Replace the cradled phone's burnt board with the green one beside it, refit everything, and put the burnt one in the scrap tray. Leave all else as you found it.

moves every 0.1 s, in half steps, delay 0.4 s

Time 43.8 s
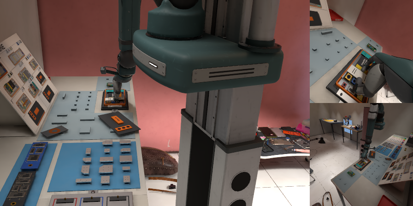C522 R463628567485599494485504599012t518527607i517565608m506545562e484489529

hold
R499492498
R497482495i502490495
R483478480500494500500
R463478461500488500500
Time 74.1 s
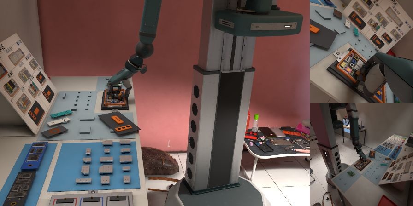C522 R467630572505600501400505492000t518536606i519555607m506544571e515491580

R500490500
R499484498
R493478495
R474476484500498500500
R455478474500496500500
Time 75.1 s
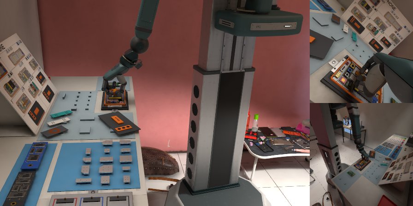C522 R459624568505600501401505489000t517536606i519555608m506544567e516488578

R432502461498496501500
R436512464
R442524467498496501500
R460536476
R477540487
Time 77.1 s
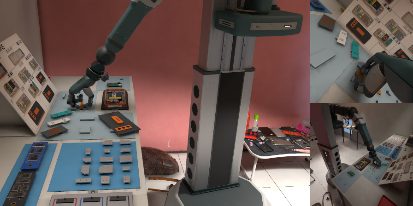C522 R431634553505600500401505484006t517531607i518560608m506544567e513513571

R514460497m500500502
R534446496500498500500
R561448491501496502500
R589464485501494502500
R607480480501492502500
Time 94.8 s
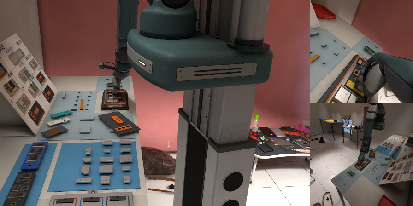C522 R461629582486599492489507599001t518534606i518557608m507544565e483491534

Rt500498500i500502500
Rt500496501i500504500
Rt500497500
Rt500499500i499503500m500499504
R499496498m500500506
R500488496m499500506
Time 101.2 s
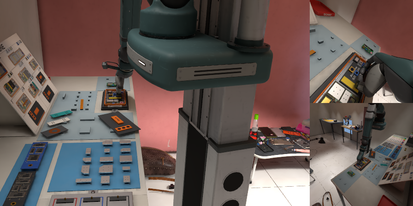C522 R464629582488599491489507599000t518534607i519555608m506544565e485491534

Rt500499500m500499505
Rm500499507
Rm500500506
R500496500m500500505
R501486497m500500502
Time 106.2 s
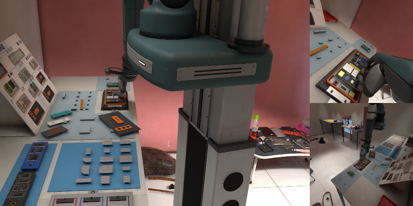C522 R468624569485599503488496599000t518535607i519555607m506543564e486485533

R465482451501484497500
R455494436501480497500
R451500433501478497500
R448504432500476496500
R449504430500474496500
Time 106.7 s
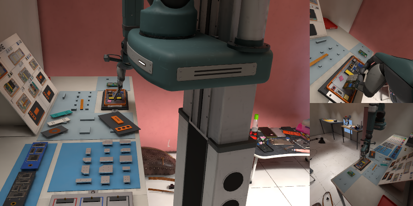C522 R467613566485599502486496599000t518535606i519556608m506544564e485475528

R447502431501474497500
R446502429501474497500
R449506430501474497500m500500501
R452512435501476497500
R463528452501482497500i501496498m500501500
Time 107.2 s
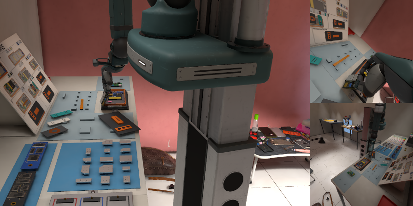C522 R454613547489599500463496593000t518535606i519556608m506544564e472474522

R478546471500490500500
R494552489m500500499
R507548501500502500500m500500499
R510540506500504500500t501505498i501496498
R509532504t500504498i500496498m500500499
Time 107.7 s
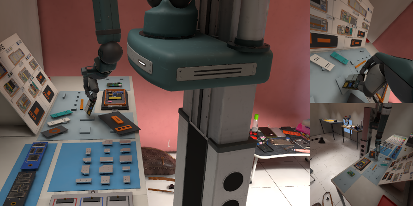C522 R443617532492600499445496584000t518535606i519555608m506545565e461480517

R506522503t500503501i500499501m500499511
R504510503
Rt500503501
Rt500500499
R500500500t500501499i500497499m500500499
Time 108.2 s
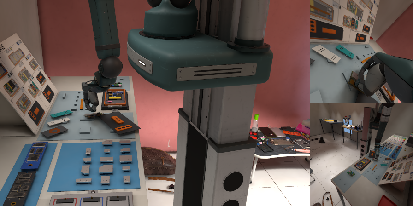C522 R444628532491600499446496584000t518540605i519551606m506545564e459490521

Rt500499500i500501500
Rt499490503i498512501m500500499
Rt498481502i497522500m500500501
Rt498481500i497522499
Rt499485500i498515499
Rt499492499
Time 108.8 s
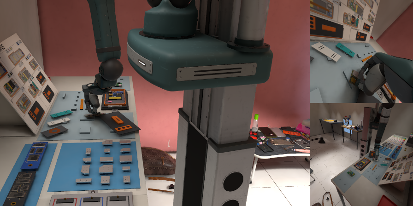C522 R445629532491600500447496584000t517538607i519555608m506544573e459491521

hold
hold
Rt501500500
Rt501500500
R500496500
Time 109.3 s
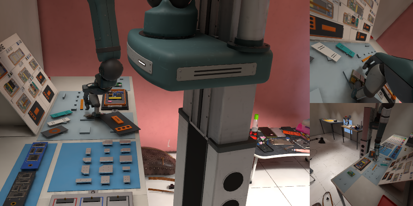C522 R445629532491600500447496584030t515516607i516578608m506544574e459491521

R502490499499500498500
R505488502495496491500
R506492503489494483500
R509496504484492479500
R512496505480488475500
R512494505481488476500
R509494504486492482500
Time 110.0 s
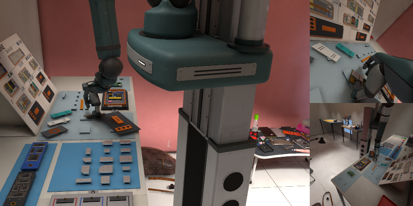C522 R445627532496600497445500584030t516516607i516578608m506544574e461486520

R506498503493496490500
R503500501
hold
R500500500500500500500
hold
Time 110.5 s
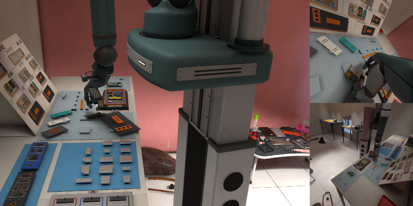C522 R449626533515597483440522577030t516516607i516578608m506544574e463480519

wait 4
R496508497500498500500
R494516494499496498500
R492522493
R493524495499498498500
R495520496
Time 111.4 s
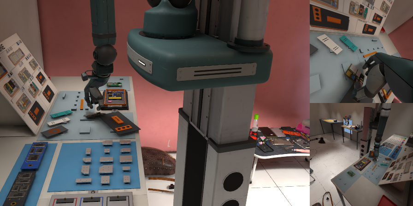C522 R449626533515597483440523577030t516516607i516578608m506544574e463480519

R499514498
R499506498500500500500
hold
hold
hold
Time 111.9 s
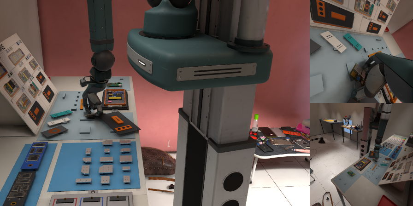C522 R447632532517597482439525575030t516516607i516578608m506544574e461485520

Rt500504499i500495500
hold
Rt501506499i501495500
Rt500500499i500499500
Rt500502499i500497499m500500499
Rt500503500m500500497
Rt500503500i501496499
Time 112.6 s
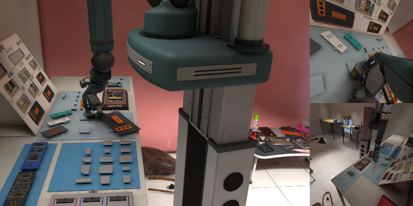C522 R447632532517597482439525575026t516518607i516575608m506544574e461486520

Rm500500497
Rm500500497
hold
Rm500500498
R500496500
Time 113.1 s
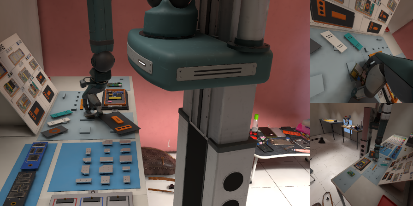C522 R447632532517597482439525575025t516519607i516574608m506544571e461486520

R500490500
R500484500
R498480496501502502500
R495484496503504505500
R492492493504504507500
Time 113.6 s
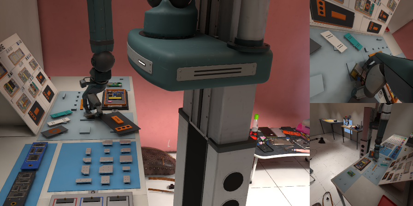C522 R447632532517597482439525575025t516519607i517574608m506544568e461485520

R492496493505504509500
R492500493505506509500
R492500493505506509500
R493500490505504509500
R493500490505504509500
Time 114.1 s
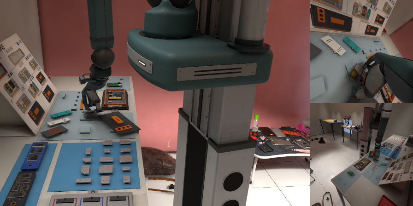C522 R446628531513598483440521577025t516519607i517574608m506544568e460483518

R491500491505506509500
R492500493505506509500
R492500493505506509500
R491500491503504510500
R493500490503504510500
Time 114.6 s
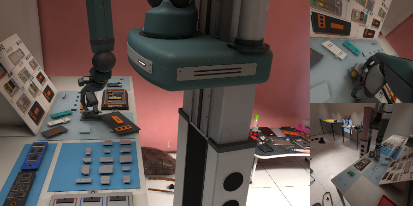C522 R444628529504599487442513581025t516519607i517574608m506544568e458485518

R493500490503504510500
R492500493503504510500
R494500494502504508500
R498502496502502504500
hold
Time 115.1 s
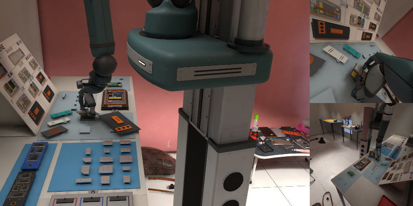C522 R441628527495599491445505583025t516519607i517574608m506544568e456487517

R500500500
hold
hold
hold
hold
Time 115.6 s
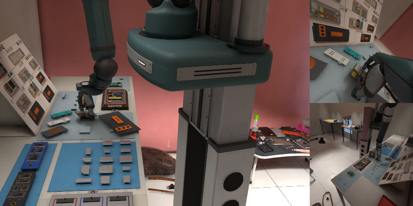C522 R440628526491599492447501584025t516519607i517574608m506544568e456489517

R500508500
R500514500
R500514500
R498510501
R500508500
R500508500
hold
Rt500505499i500495499m500500499
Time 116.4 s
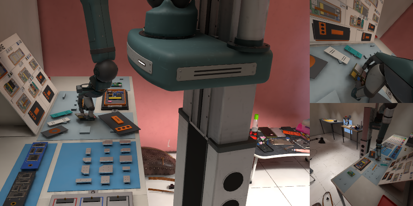C522 R440631526491599492447502584025t516519607i517574608m506544568e455491518

hold
Rt500506498i500494498m500501498
Rt500505499i501495499m500500498
Rt500502500i500498500m500499500
Rt499499500i500501500m500499501
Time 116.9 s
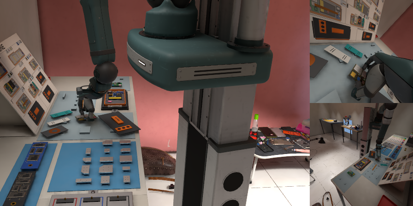C522 R440632526491599492447502584025t516519607i516574608m506544568e455492518

Rt499496501i500503500
Rt500496502i500504499
Rt500497501i499504500m500500502
Rm500500504
Rm500500505
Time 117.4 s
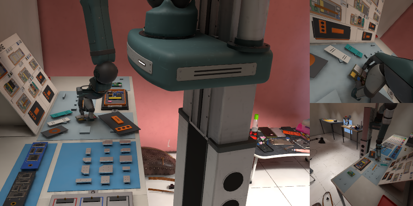C522 R440632526491599492447502584026t516518607i516575608m506543567e455492518

Rm500500504
R500494500m500500503
R500484500
R498474501
R494470501500498500500
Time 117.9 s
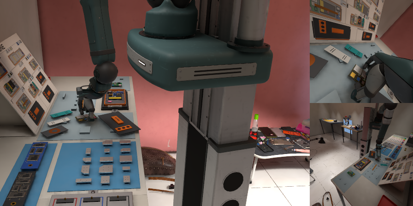C522 R440632526491599492447502584031t516515608i516579608m506543572e455492518

R485478506501498502500
R480492509501498502500
R485498506501498502500
hold
hold
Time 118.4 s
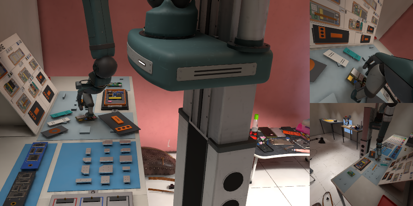C522 R439626527490599493446501584031t516515608i516579608m506543574e456487516

R500500500
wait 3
R499504498t501511498i501488499
R497506499
R496508497i501489500
R498506496t501507500
R498506496t499497500i500498499
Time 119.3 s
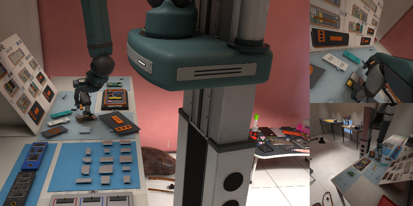C522 R437626528490599493445500584031t516515608i516579608m506543574e455487516

R496508497t500503498i501492496m500500498
R496512497500500500500t500500499i500499500m500500501
R496514497t501503500
R497514499t500502500i500499500m500501501
R500512500t501509497i502491496m500500497
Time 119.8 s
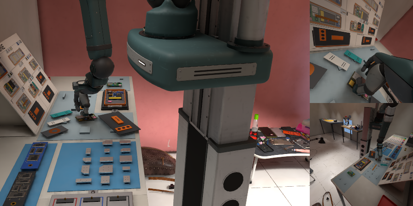C522 R436628527490599493445500584014t517526607i517565607m506543574e454489516

R502508499500500500500t500501500i500501500m500501500
Rm500500501
Rt500496502
Rt500497502
Rt500497502
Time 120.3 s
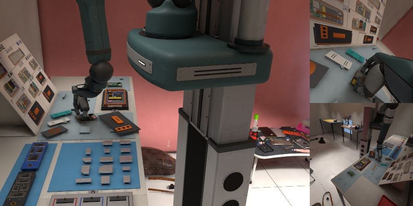C522 R436632526489599493445500583004t517532604i519559605m507543572e453492516

hold
Rt500497502
hold
R500504500
hold
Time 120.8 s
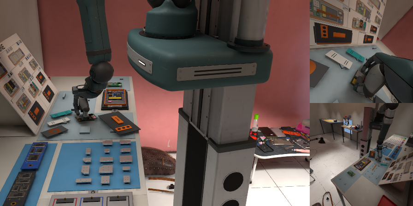C522 R436631526489599493445500583009t517530606i518565607m507543574e453492516

hold
Rt500503501i500496500
Rt500504501
Ri500496500
Ri500501500
Rt500501500i500501500
Rt500501500
Rt500502501
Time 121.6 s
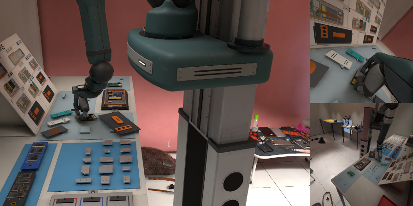C522 R436631527489599493445500583004t518533606i518562607m507543574e453492516

hold
Rt500502501
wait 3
Rt500500501
hold
hold
